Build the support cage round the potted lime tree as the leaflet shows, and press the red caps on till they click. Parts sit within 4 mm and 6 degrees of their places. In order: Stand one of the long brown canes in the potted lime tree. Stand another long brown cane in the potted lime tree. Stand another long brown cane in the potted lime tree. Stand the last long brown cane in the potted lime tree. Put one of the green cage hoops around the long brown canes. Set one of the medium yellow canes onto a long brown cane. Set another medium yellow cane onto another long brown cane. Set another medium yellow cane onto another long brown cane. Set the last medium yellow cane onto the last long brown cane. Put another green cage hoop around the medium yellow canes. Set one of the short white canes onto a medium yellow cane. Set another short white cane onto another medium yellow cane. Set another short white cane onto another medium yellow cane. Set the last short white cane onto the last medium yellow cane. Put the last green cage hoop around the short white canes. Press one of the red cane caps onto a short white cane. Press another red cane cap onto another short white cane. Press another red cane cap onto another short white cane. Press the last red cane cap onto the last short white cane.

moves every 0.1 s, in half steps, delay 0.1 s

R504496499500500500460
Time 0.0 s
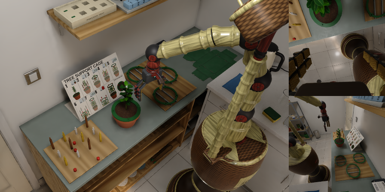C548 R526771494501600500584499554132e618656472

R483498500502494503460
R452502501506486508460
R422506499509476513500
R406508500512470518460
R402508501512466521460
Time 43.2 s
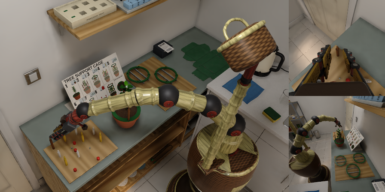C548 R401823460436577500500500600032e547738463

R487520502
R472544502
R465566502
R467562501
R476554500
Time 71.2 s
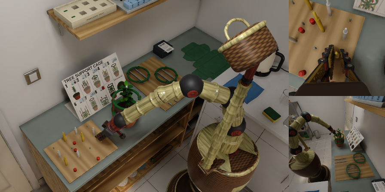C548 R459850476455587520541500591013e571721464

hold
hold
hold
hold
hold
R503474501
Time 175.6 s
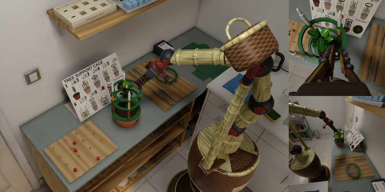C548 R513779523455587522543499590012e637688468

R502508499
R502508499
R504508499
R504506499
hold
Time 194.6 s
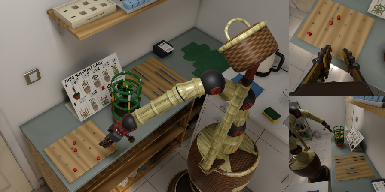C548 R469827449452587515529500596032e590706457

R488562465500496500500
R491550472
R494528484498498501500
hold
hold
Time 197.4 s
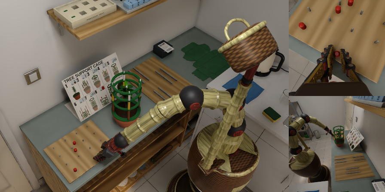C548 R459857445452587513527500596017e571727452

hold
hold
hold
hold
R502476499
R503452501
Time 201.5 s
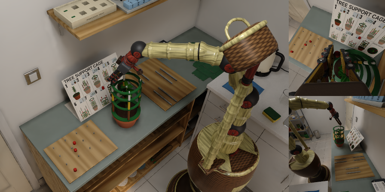C548 R475766514452587515530500595017e610691475

R504506499
R504508499
R503496501
hold
R502496499
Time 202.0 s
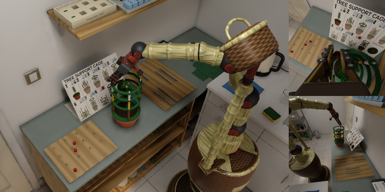C548 R476767514452587515530500595017e610691475

hold
hold
hold
R504492499
R504490499
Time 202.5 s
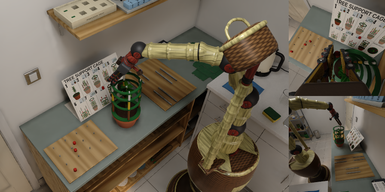C548 R476767514452587515530500595017e610691475

hold
R505494497
hold
hold
hold
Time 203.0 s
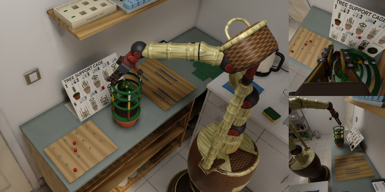C548 R476766513452587515530500595017e610691475

R504498499
R504500499
R504502499
R503504498
R503506498
R502506499
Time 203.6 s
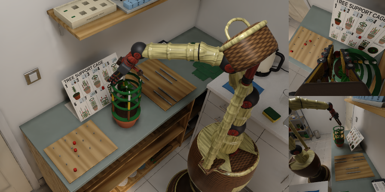C548 R476767513452587515530500595017e610691475

R503504501
R503504501
R504502499
hold
hold
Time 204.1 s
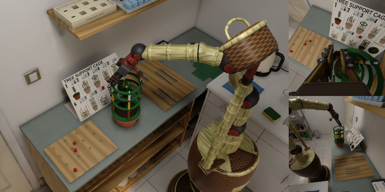C548 R476769513452587515530500595017e610691475

hold
R503504501
R504510499
R504516499
R503520498
R502522499
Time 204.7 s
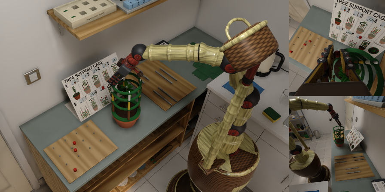C548 R476769513451586515530500595017e610691475

R502522499
R503522501
R503520501
R503514501
R503506501
R504500499
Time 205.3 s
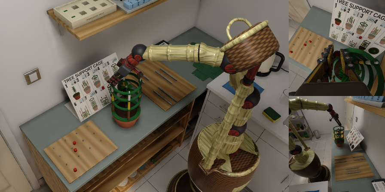C548 R476769513451586515530500595017e609691475

R504498499
R504496499
hold
hold
R504496499500500500515
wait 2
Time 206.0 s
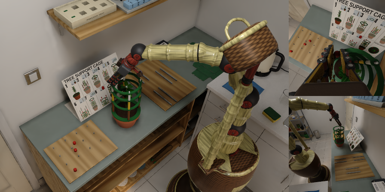C548 R476769513452587515530500595017e609691475

hold
hold
hold
hold
hold
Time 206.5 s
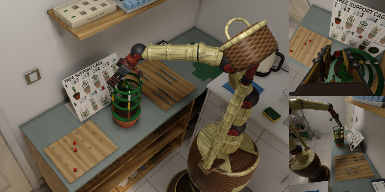C548 R476769513453587515530500595032e609691475

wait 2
R526488492
R544478483
R543472471
R522476461500498500500
R492492448500494500500
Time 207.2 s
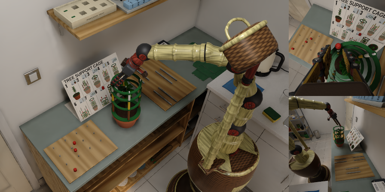C548 R482766509452586515530500595032e616689473

R466506439500492500500
R445526433500490500500
R437542434500490500500
R434562441500490500500
R438574448498492501500
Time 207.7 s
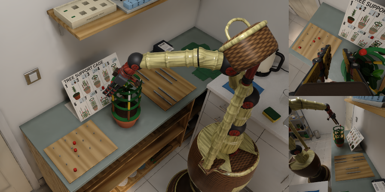C548 R470772494452587512523499597032e609691471

R441580455498492501500
R444584460499492503500
R444588463499490503500
R445590465499492503500
R444590467499492503500
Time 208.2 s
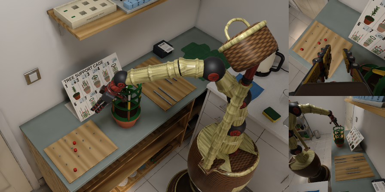C548 R455794483451587508516500599032e591700470

R446592466499492503500
R447594468499492503500
R448592470499492503500
R452592472498492501500
R452590472498492501500
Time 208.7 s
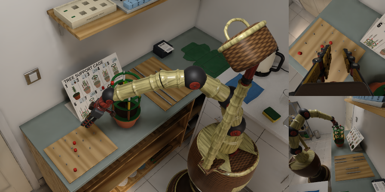C548 R440818475450587505509500600032e573712469

R457584476501494502500
R462574480501496502500
R469558482499496503500
R475546488
R487524494
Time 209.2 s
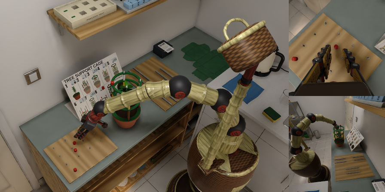C548 R430837470451587502505500600032e559727467

R498508497
hold
R504494499
hold
hold
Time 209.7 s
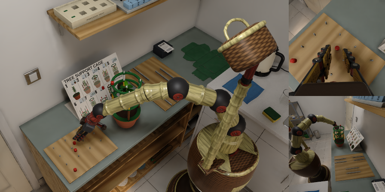C548 R428840469450587502505500600032e557730467

R488518501
R474536501
R468552502
R471548503
R484542501
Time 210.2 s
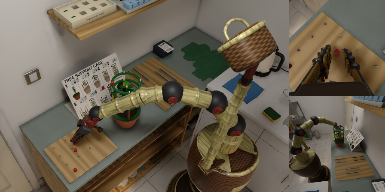C548 R423848470450587502505500600032e552736467

R494536499
R499528498
R502522499
hold
R503500501
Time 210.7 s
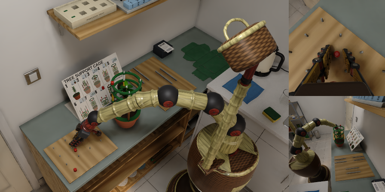C548 R421857470450587502505500600032e548743467

hold
hold
hold
R502494499500500500468
hold
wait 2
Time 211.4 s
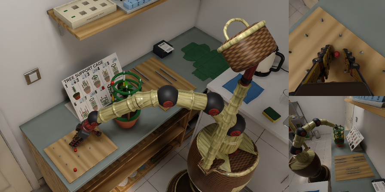C548 R421857470450587502505500600032e548744468

hold
hold
hold
hold
hold
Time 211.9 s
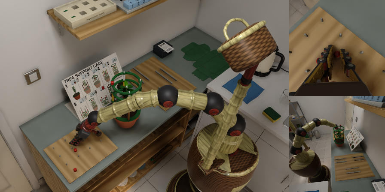C548 R421857470450587502505500600017e548744468

hold
hold
hold
R503474501
R504452499
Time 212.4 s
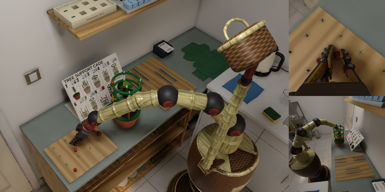C548 R421857470450587502505500600016e548744468

R509424506501502502500
R522416514502504499500
R531406528500506500500
R539402536499508498500
R545404545499510498500
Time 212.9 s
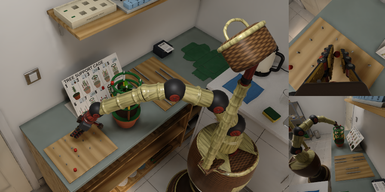C548 R425838474449586504508500600016e554733468

R547406548502512499500
R549410551502512499500
R547410553502510499500
R548410557499510498500
R548412557499510498500
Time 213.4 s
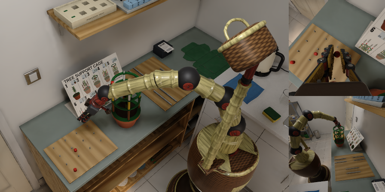C548 R436816486450586508516500599016e568717472

R547412560501512497500
R546412558502510499500
R545412559502510499500
R547414560500510500500
R547414563500512500500
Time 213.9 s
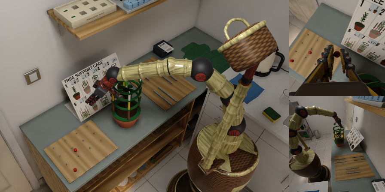C548 R447794501451586512525500597016e581706476

R548416561501512497500
R551418562501512497500
R554420563502510499500
R562426564500510500500
R567430564500512500500
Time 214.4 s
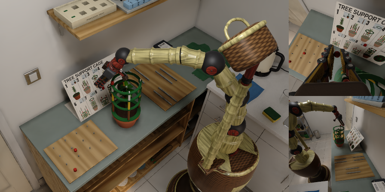C548 R459775516453586517534500594016e592698478

R575442561500512500500
R581458559502512499500
R582474554502510499500
R579486546501508497500
R569496535
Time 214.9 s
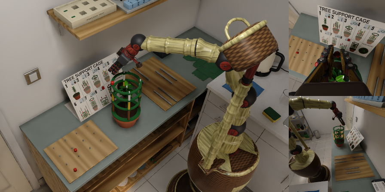C548 R478764531454586521542500591016e607692479

R558500529502504499500
R546502522500504500500
R537500516
R523498509
hold
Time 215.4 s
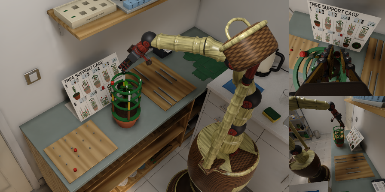C548 R490764537455586522545500590016e616690478

hold
hold
hold
R504498499
R507502500
R507506500
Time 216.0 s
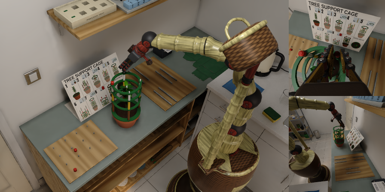C548 R490765537455587522545500589016e616690478

R504506499
R503506498
R503506498
R504506499
R504504499
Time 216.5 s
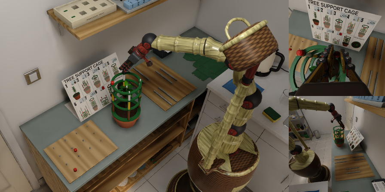C548 R490767537455587522545500589016e616690478

R504506499
R503506501
R503504501
hold
hold
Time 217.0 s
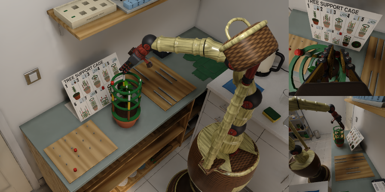C548 R490769537455586522545500589016e616690478

R502506499
R502510499
R504516499
R504520499
R504522499
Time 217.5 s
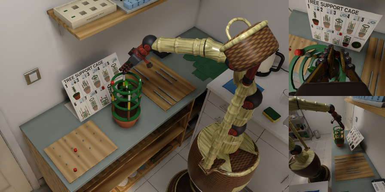C548 R490769537454586523545500589016e616690478

R503522501
hold
R503520501
R503514501
R504506499
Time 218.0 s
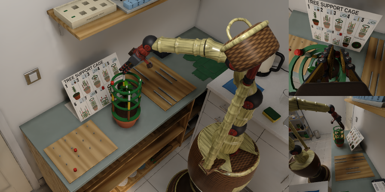C548 R490769537454586523545500589016e616690478

R504500499
R504498499
R504496499
hold
hold
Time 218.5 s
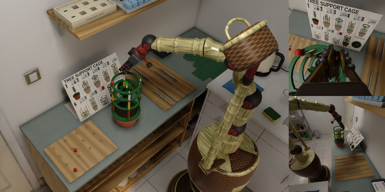C548 R490769537455587522545500589016e616690478

R503498498502500499515
hold
R504498499500500500500
hold
hold
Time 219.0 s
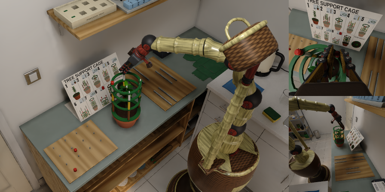C548 R490770537455587522545500589019e616690478

R502494499
hold
hold
R504496499
hold
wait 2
